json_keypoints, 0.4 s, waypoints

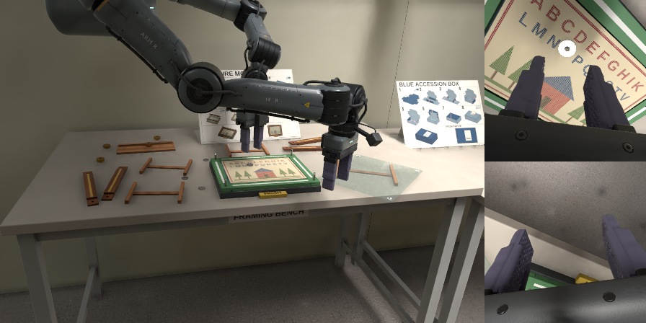R 601 -144 97, 0 0 -100, -58 -81 0, 71. L 376 82 97, 0 0 -100, 71 71 0, 42. Base. Camera 410 -1028 485, -5 93 -37, 100 7 3
{"right": {"points": [601.5, -144.1, 216.7, 627.6, -107.3, 96.5, 574.2, -181.5, 96.9]}, "left": {"points": [376.7, 81.9, 216.9, 397.9, 103.4, 96.7, 354.5, 59.8, 97.0]}, "base": [0.0, 0.0, 0.000]}

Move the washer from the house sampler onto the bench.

{"right": {"points": [601.4, -144.2, 216.7, 627.6, -107.4, 96.5, 574.2, -181.6, 96.9]}, "left": {"points": [374.0, 86.0, 162.7, 394.8, 107.9, 42.6, 352.2, 63.6, 42.9]}, "base": [0.1, 0.1, 0.000]}
